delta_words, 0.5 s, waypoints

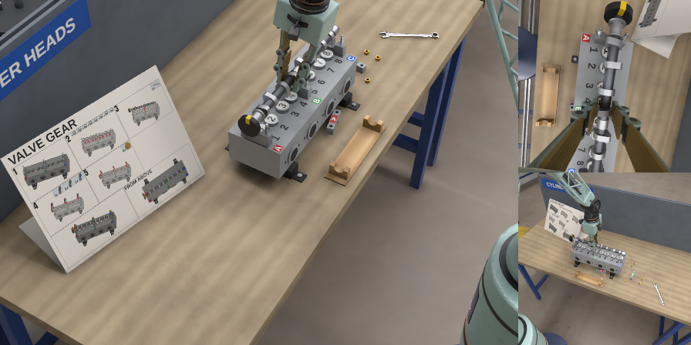R 75 1245 1440, -13 99 8, -84 -16 51, 32. Camera 1438, 0 74 67, 100 0 0

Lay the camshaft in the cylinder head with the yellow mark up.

R right 2 down 3 near 1 tipaway 0 close 32
